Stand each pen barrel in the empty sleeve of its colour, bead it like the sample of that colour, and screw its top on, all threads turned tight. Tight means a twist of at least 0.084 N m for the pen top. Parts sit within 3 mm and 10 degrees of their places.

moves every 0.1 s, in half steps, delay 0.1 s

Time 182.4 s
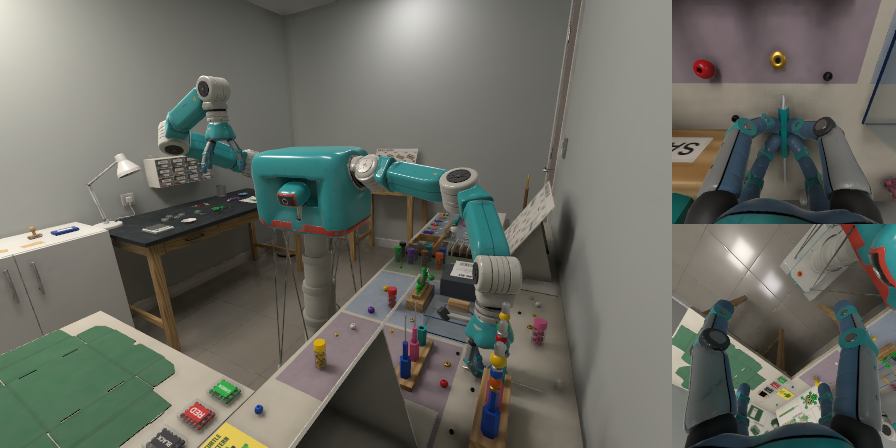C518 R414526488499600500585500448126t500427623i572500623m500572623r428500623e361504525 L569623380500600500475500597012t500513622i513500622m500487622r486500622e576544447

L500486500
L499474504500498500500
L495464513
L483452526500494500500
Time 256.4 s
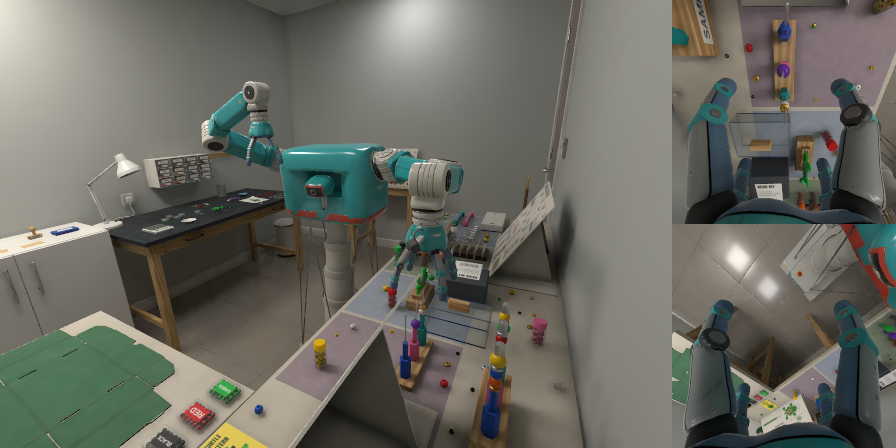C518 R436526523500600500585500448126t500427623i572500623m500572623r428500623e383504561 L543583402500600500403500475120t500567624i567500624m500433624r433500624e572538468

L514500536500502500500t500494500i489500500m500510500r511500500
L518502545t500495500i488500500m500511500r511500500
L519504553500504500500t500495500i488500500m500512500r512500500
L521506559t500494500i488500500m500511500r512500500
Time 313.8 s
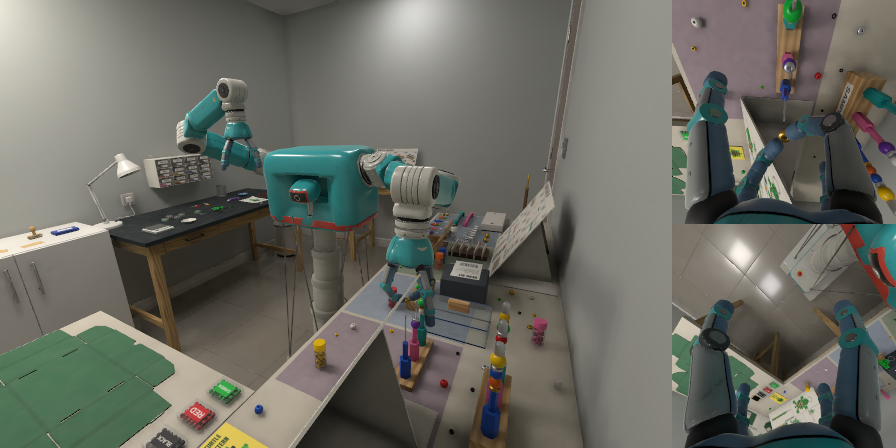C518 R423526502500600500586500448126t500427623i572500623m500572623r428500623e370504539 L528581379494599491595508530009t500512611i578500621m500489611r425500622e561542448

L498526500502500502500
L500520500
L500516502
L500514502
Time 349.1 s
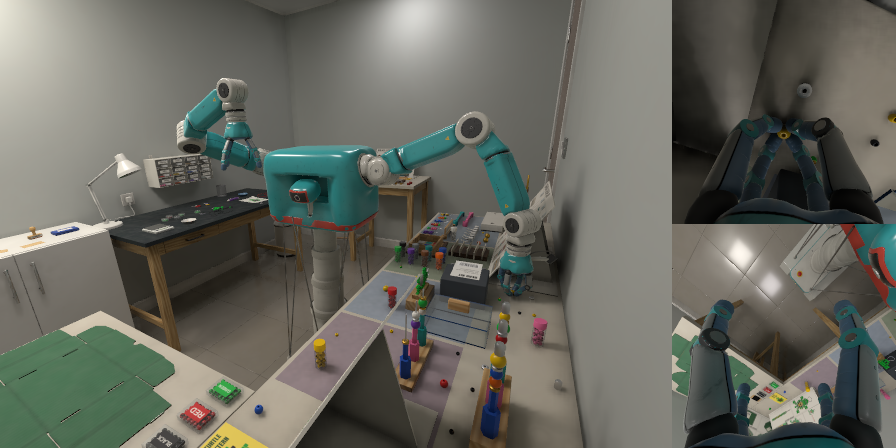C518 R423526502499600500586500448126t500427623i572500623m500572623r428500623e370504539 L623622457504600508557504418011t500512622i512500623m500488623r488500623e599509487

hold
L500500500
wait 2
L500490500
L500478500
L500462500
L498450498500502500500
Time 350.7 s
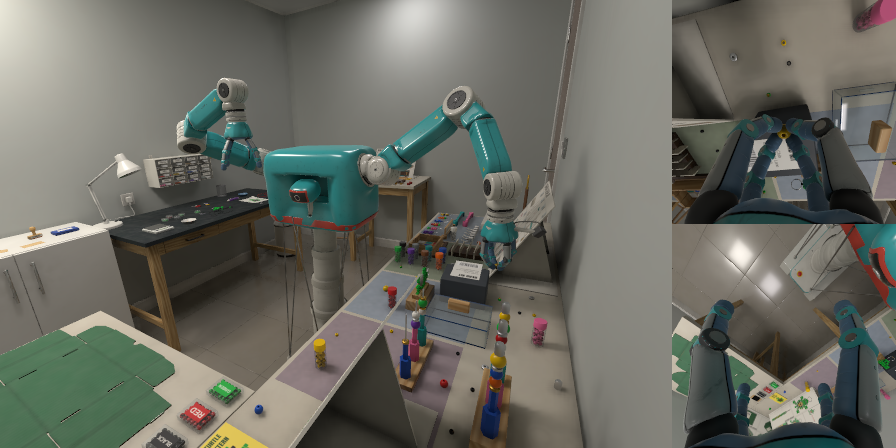C518 R423526502499600500586500448126t500427623i572500623m500572623r428500623e370504539 L600593441508600504504504400011t500512622i512500623m500488623r488500623e592492494

L415466445498552502500
L415468445498554502500
L415468445500554500500
L415470445500552500500
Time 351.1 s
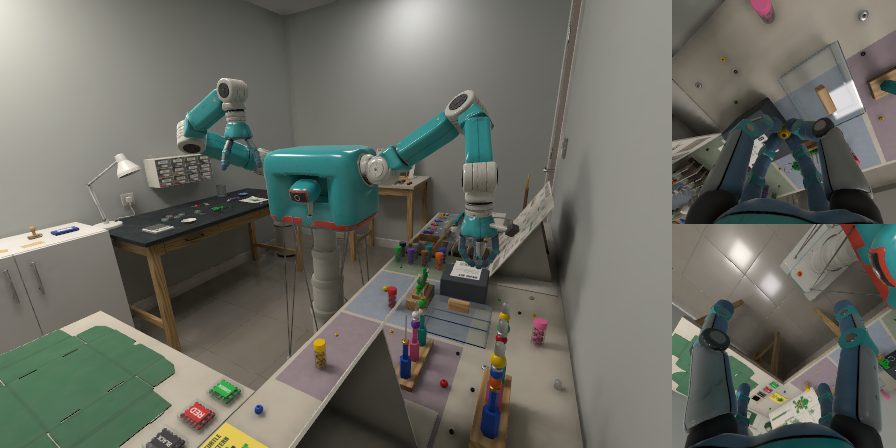C518 R423526502499600500586500448126t500427623i572500623m500572623r428500623e370504539 L581586428509600501463504407011t500512622i512500623m500488623r488500623e593496490

L415472445500552500500
L415472445498552500500
L417472444498552500500
L417472444500552500500e474616426
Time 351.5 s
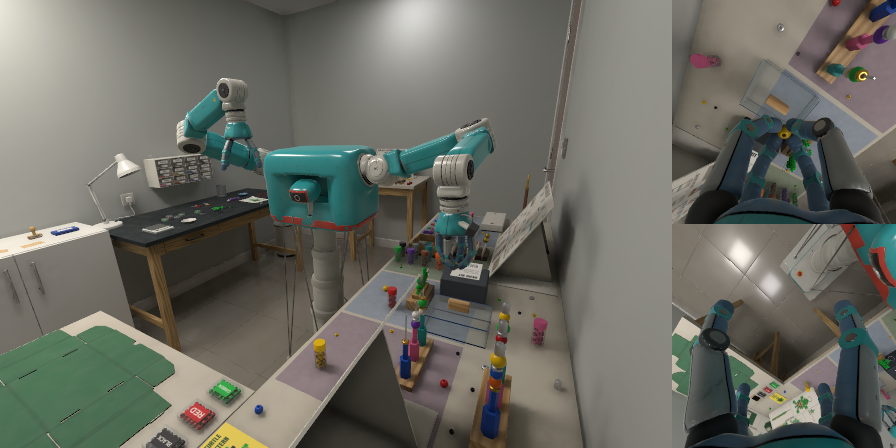C518 R423526502499600500586500448126t500427623i572500623m500572623r428500623e370504539 L562580415508600497430504429011t500512622i512500623m500488623r488500623e596514479

L417478448500550500500
L424486453500544500500
L448506468500526500500
L472520483
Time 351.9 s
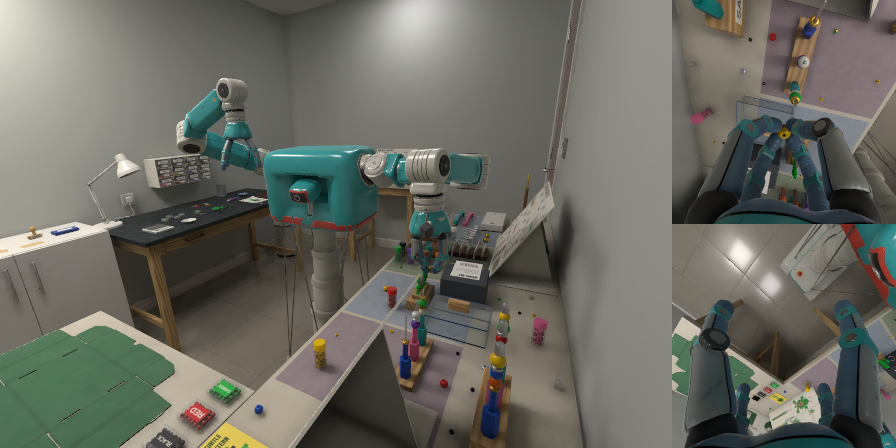C518 R423526502500600500586500448126t500427623i572500623m500572623r428500623e370504539 L545576404506600495410504457011t500512622i512500623m500488623r488500623e587534463

L489514494498500500500
hold
hold
hold
hold
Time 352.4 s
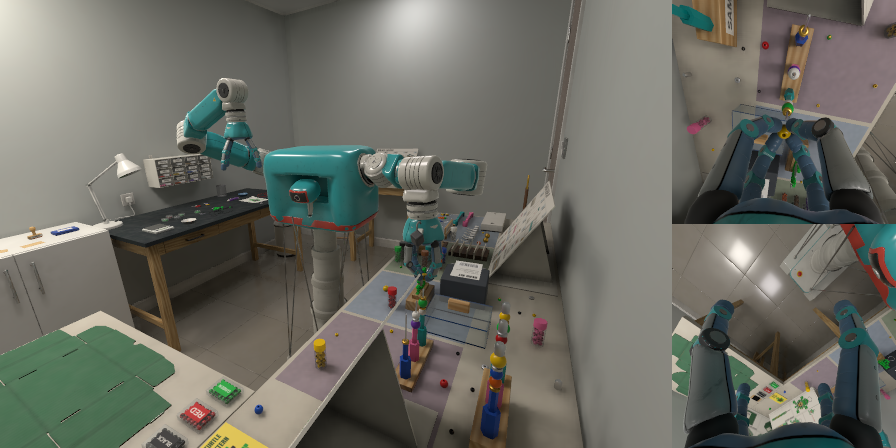C518 R423526502499600500586500448126t500427623i572500623m500572623r428500623e370504539 L543579402507600494409504458011t500512622i512500623m500488623r488500623e584537461

L500498502
hold
Li490500495
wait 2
L500510500
L500522500
L500522500
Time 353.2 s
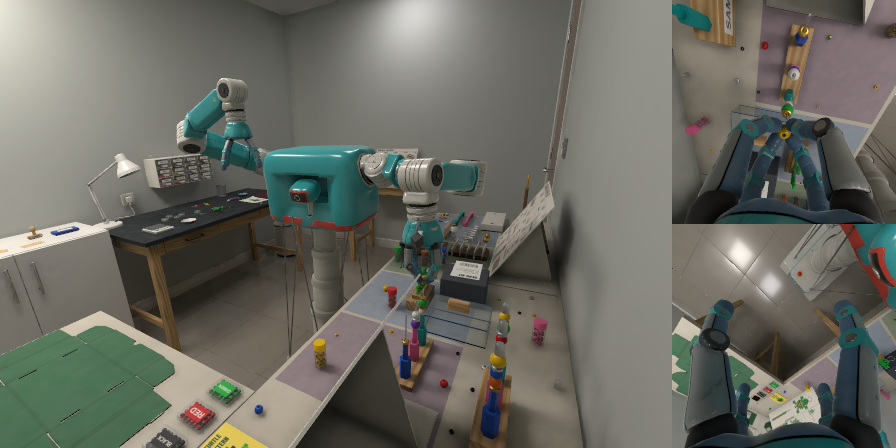C518 R423526502499600500586500448126t500427623i572500623m500572623r428500623e370504539 L543581402506600494409503458011t500512622i512500623m500488623r488500623e584538461

L500514502
L500512502
L500512502
L500512502
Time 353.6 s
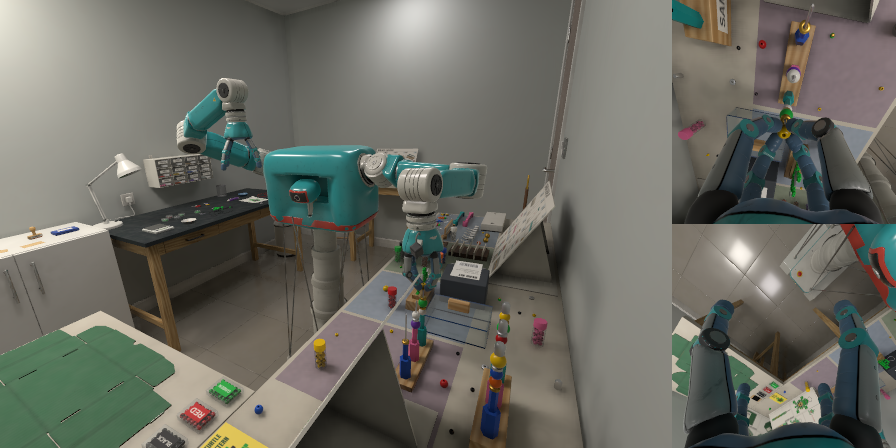C518 R423526502499600500586500448126t500427623i572500623m500572623r428500623e370504539 L542585402506600494409503458011t500512622i512500623m500488623r488500623e584540461

L502510502
L502510502
L500512502
hold
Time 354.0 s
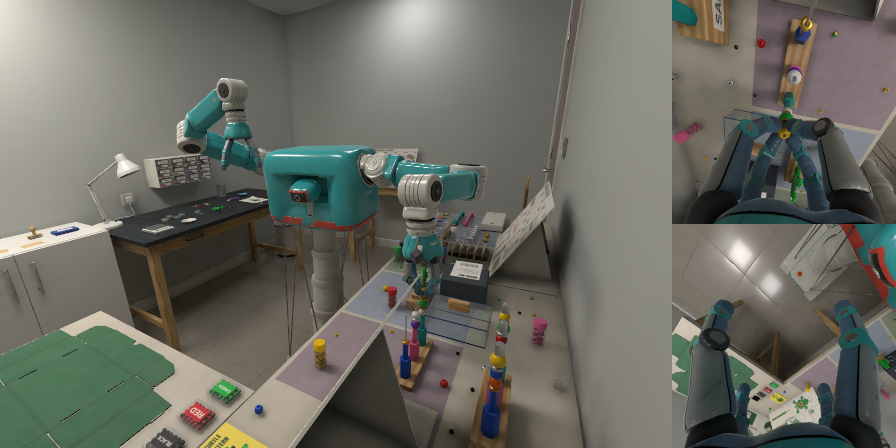C518 R423526502499600500586500448126t500427623i572500623m500572623r428500623e370504539 L543588402506600494409503458011t500512622i512500623m500488623r488500623e585541461

hold
hold
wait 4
L502496502t500497498i494500497m500507497r506500497
Lt500499500i499500500m500501500r501500500
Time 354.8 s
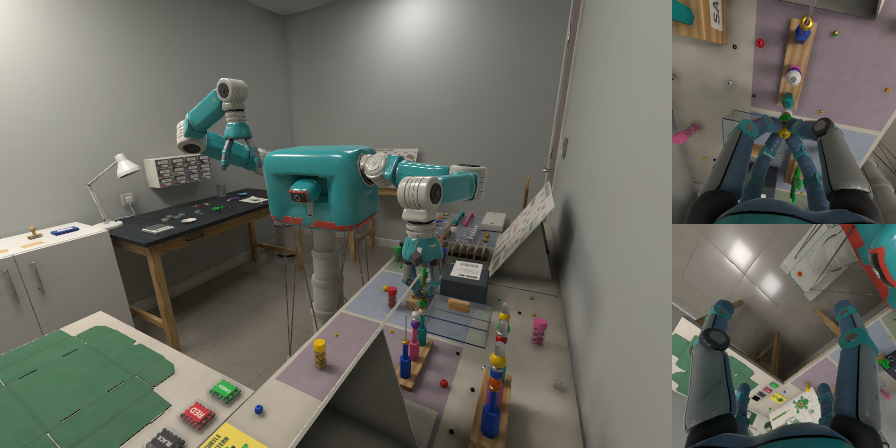C518 R423526502499600500586500448126t500427623i572500623m500572623r428500623e370504539 L543589402506600494409503458011t500512623i512500623m500488623r488500623e585541461

Lt500501500i501500500m500499500r499500500
Lt500502500i502500500m500498500r498500500
Lt500504499i503500499m500497499r497500499
Lt500506500i507500500m500493500r493500500
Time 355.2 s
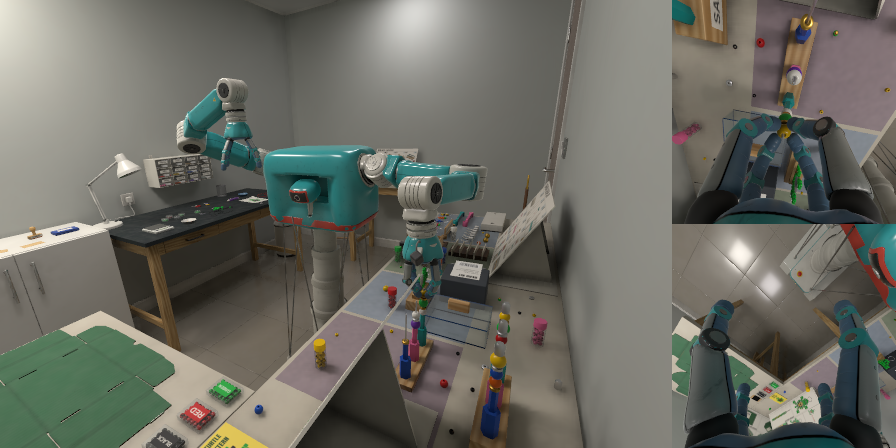C518 R423526502499600500586500448126t500427623i572500623m500572623r428500623e370504539 L543589402506600494409503458015t500514623i514500623m500486624r486500623e585541461

Lm500493500
Lm500495500r495500500
Li502500500
hold
Lt500501500
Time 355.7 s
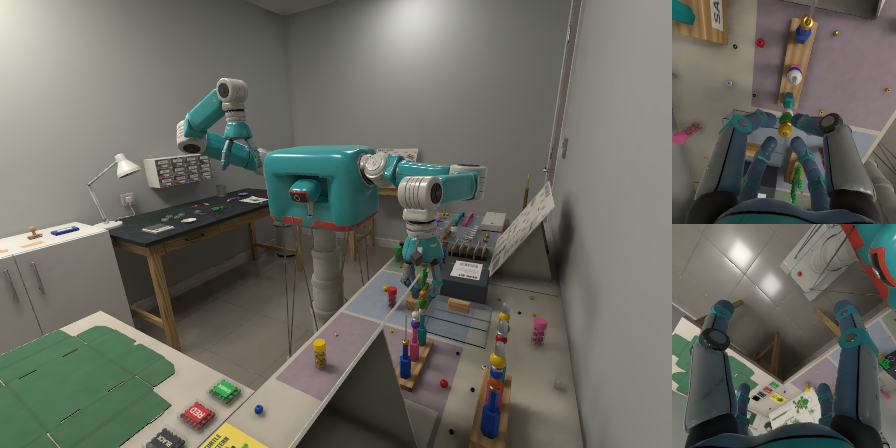C518 R423526502499600500586500448126t500427623i572500623m500572623r428500623e370504539 L543589402506600494409503458027t500520623i520500623m500479623r479500623e585541461

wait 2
L500476502
L500456502
L500452502
L500460502
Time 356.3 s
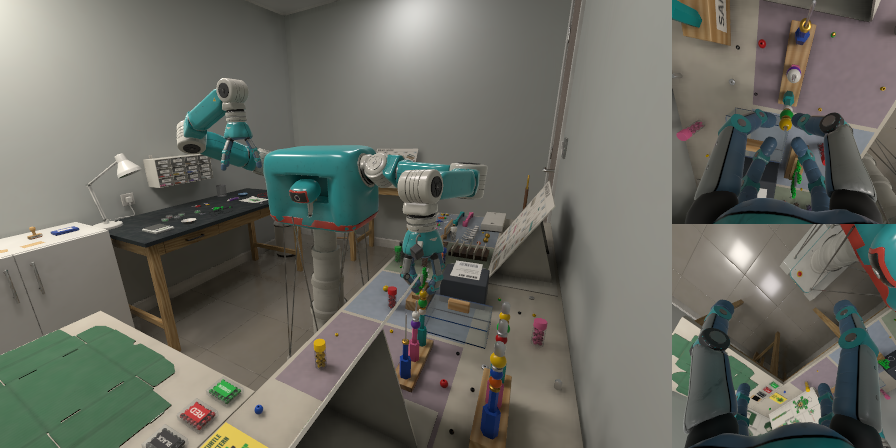C518 R423526502499600500586500448126t500427623i572500623m500572623r428500623e370504539 L543584402506600494409503458028t500521623i521500623m500479623r479500623e585539461

L500476502
hold
hold
hold
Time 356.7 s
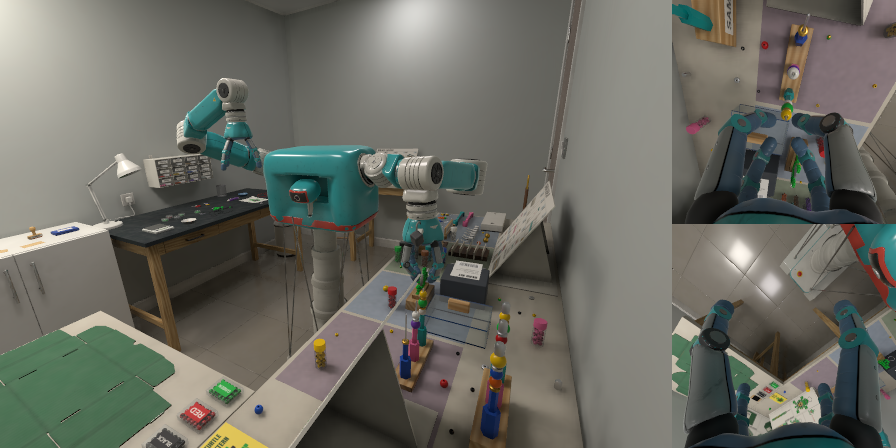C518 R423526502499600500586500448126t500427623i572500623m500572623r428500623e370504539 L543579402506600494409503458028t500521623i521500623m500479623r479500623e584537461

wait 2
B496500500
B488500500
L503494503 B479500500
B470500500
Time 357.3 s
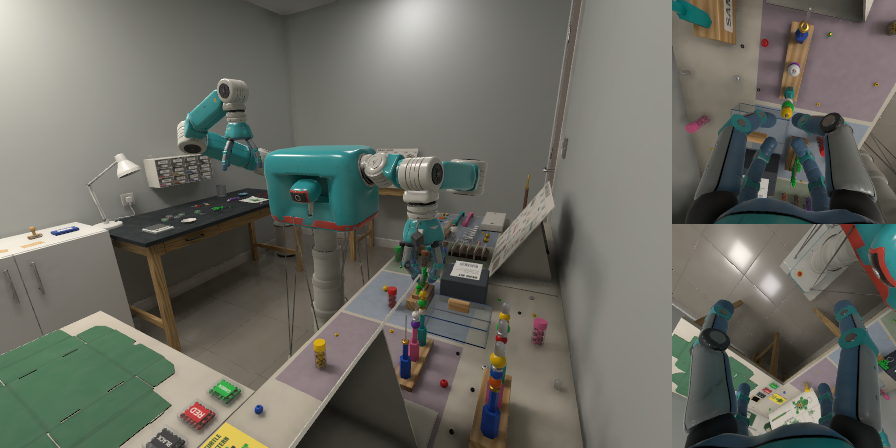C518 R424526503500600500586500448126t500427623i572500623m500572623r428500623e371504541 L544580404507600495409504458028t500521623i521500623m500479623r479500623e586537463

B463500500
B456500500
B449500500
B443500500
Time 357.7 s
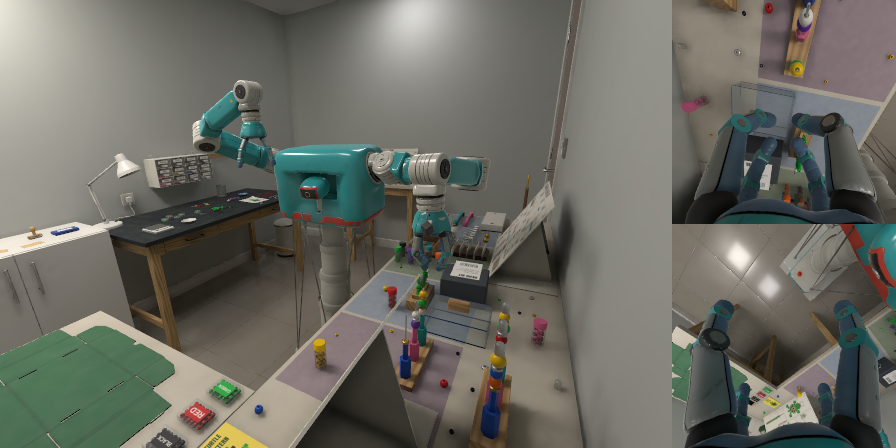C518 R432526517500600500586500448126t500427623i572500623m500572623r428500623e379504555 L552579418507600494409504458028t500521623i521500623m500479623r479500623e594537476

B438500500
B434500499
B432500499
B432500499
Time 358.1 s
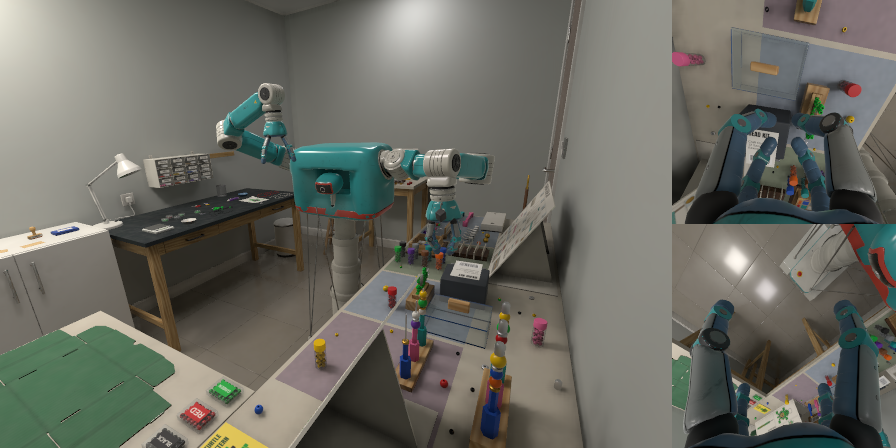C518 R447526541500600500586500448126t500427623i572500623m500572623r428500623e394504578 L566579441506600494409504458028t500521623i521500623m500479623r479500623e608537499

B432500499
B433500499
B435500499
B439500499
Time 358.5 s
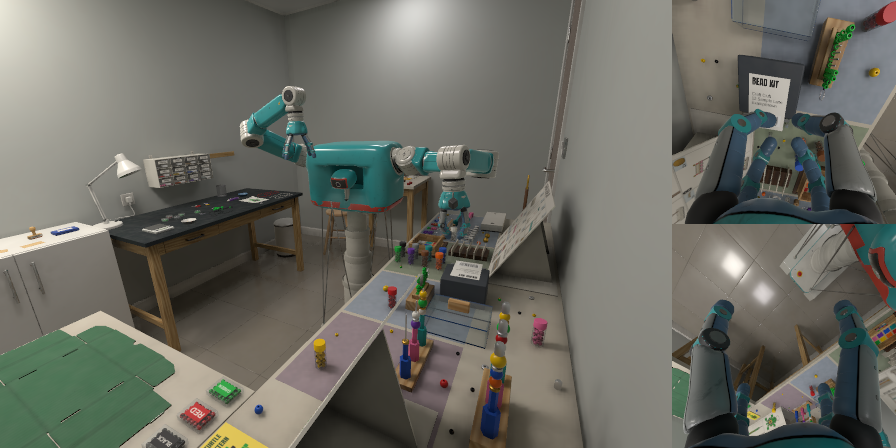C518 R462526566500600500586500448126t500427623i572500623m500572623r428500623e409504603 L582579466506600494409503458028t500521623i521500623m500479623r479500623e624537525

B444500499
B450500499
B456500499
B464500499
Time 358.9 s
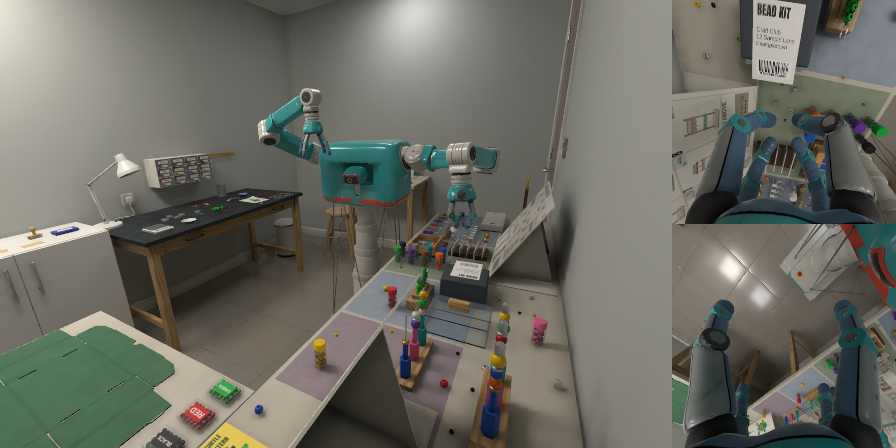C518 R476526588499600500585500448126t500427623i572500623m500572623r428500623e423504625 L595579488506600494409503458028t500521623i521500623m500479623r479500623e637537546

B472500499
B481500499
B490500499
hold
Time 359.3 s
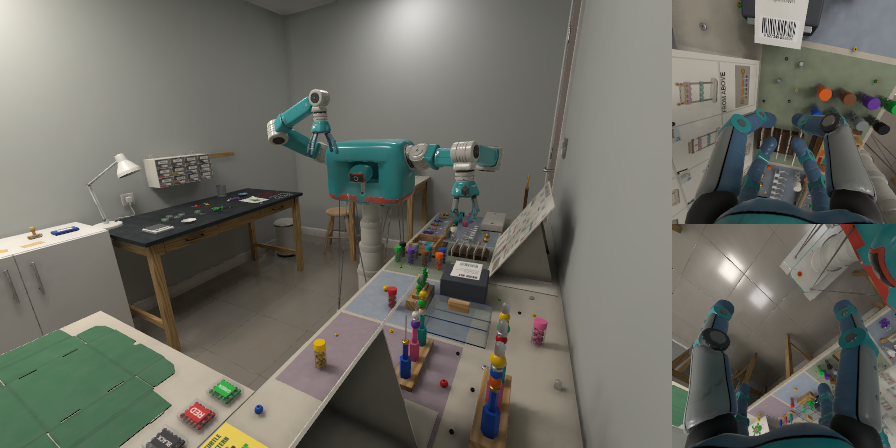C518 R483525599499600500585500448126t500427623i572500623m500572623r428500623e429504636 L602579499506600494409503459028t500521623i521500623m500479623r479500623e643537557

hold
hold
hold
hold
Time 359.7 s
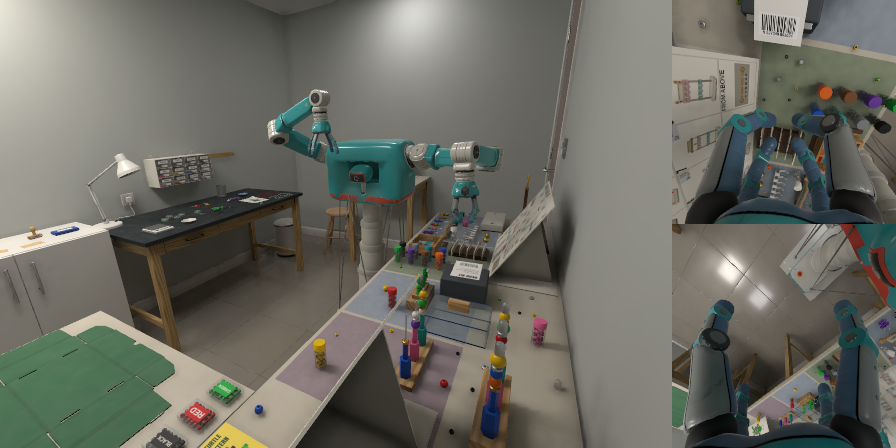C518 R483526599500600500585500448126t500427623i572500623m500572623r428500623e430504637 L602579499506600494409504459028t500521623i521500623m500479623r479500623e644537558

hold
hold
hold
hold
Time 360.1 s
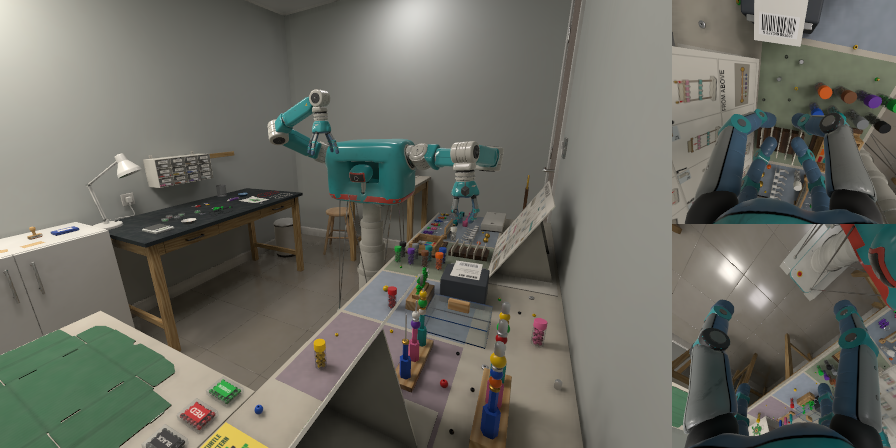C518 R482526599500600500585500448126t500427623i572500623m500572623r428500623e430504637 L602579499506600494409503459028t500521623i521500623m500479623r479500623e644537558

L515508521500490500500
L530520543500480502500
L541526559500474502500
L547528568503470503500
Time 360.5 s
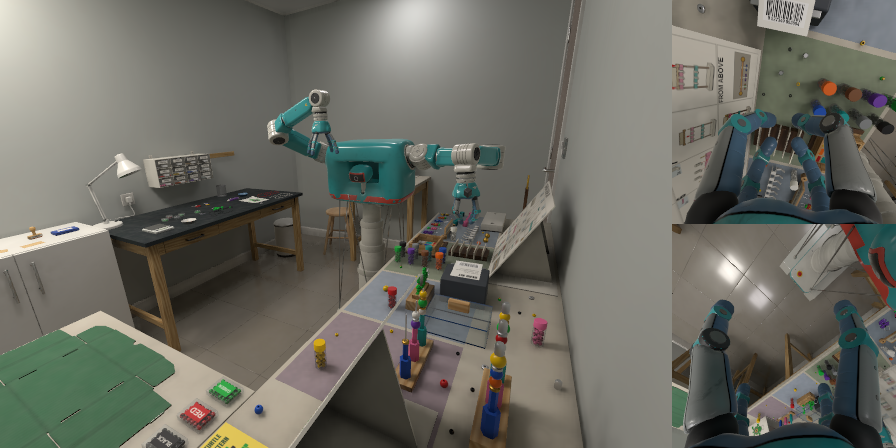C518 R482526599500600500585500448126t500427623i572500623m500572623r428500623e430504637 L605582504506600495412503452028t500521623i521500623m500479623r479500623e648535561

L548532570503468503500
L548534570503466503500
L548532572503466503500
L548532572501466504500
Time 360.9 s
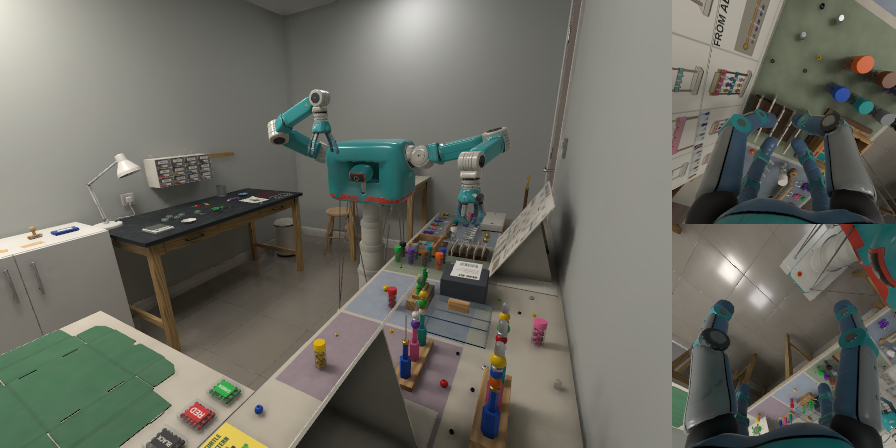C518 R483526599499600500585500448126t500427623i572500623m500572623r428500623e430504636 L615589519505600498426502432028t500521623i521500623m500479623r479500623e657519575

L548534570501466504500e473410538
L549534567501468504500e480440533
L551534569501468504500
L550532571500468502500
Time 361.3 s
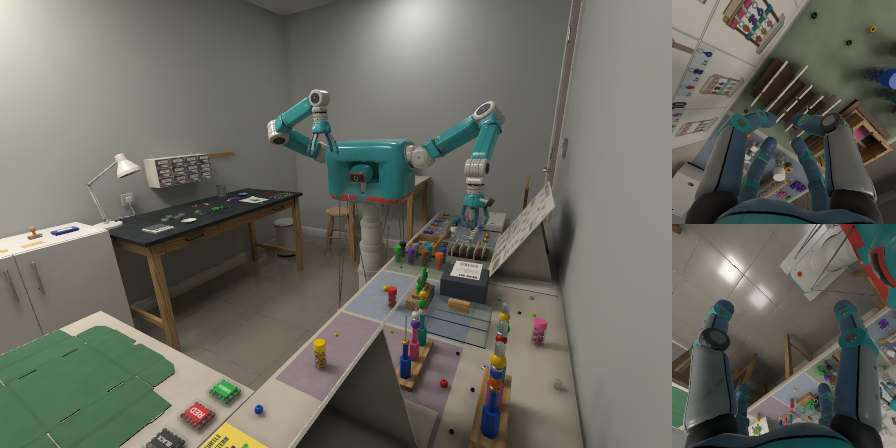C518 R482526599499600500585500448126t500427623i572500623m500572623r428500623e430504636 L625597535503600500446501416028t500521623i521500623m500479623r479500623e651498584

L548534570500468502500
L547536568501468504500
L544538562501472504500
L536540552500478502500
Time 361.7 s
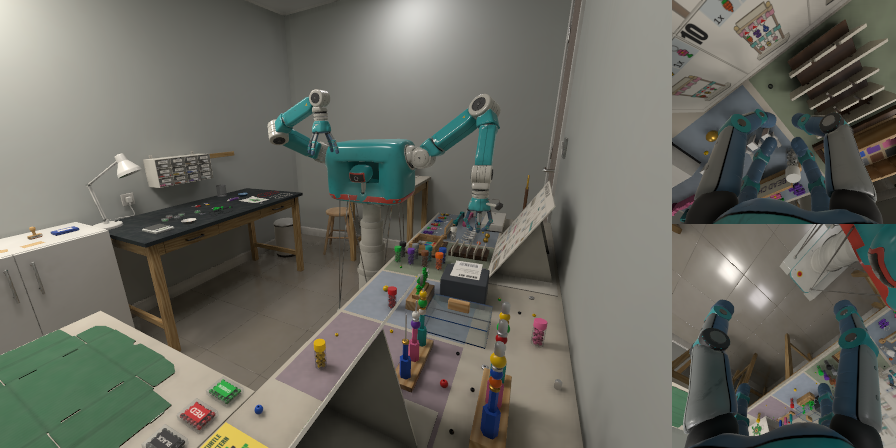C518 R483526599499600500585500448126t500427623i572500623m500572623r428500623e430504636 L636606550501600500469500405028t500521623i521500623m500479623r479500623e648491588

L524538534500488500500
L512532518
L506518507
hold
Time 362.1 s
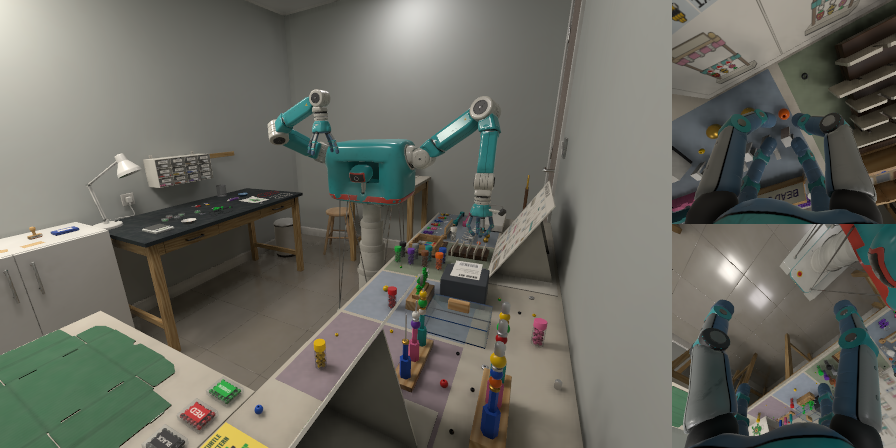C518 R483526599499600500585500448126t500427623i572500623m500572623r428500623e430504637 L641614558500600500479500402028t500521623i521500623m500479623r479500623e649493585

L500498500
hold
hold
hold
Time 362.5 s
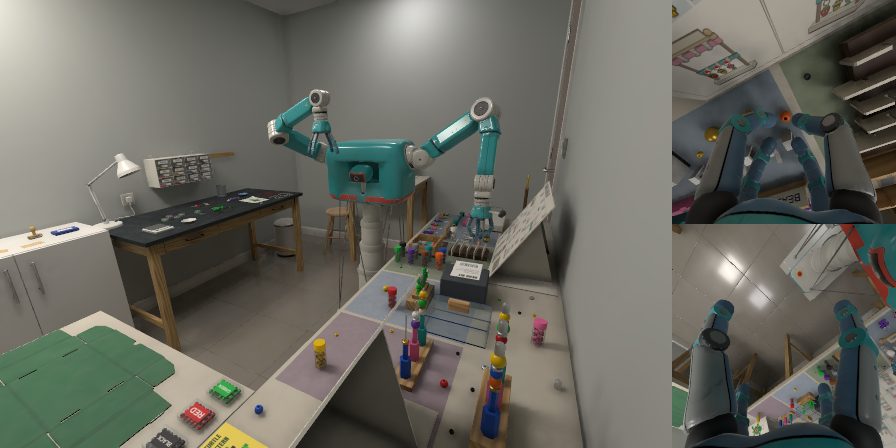C518 R483526599499600500585500448126t500427623i572500623m500572623r428500623e430504637 L641615558500600500479500402028t500521623i521500623m500479623r479500623e649494585

hold
L502512498
L503526493
L501528496
L502522498
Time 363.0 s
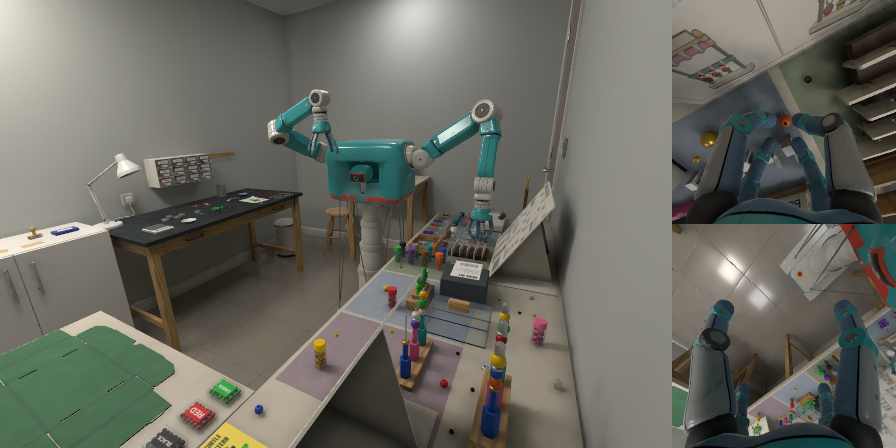C518 R483526599499600500585500448126t500427623i572500623m500572623r428500623e430504637 L642618558500600500479500402028t500521623i521500623m500479623r479500623e650497583

L500514500
L500510500
hold
hold
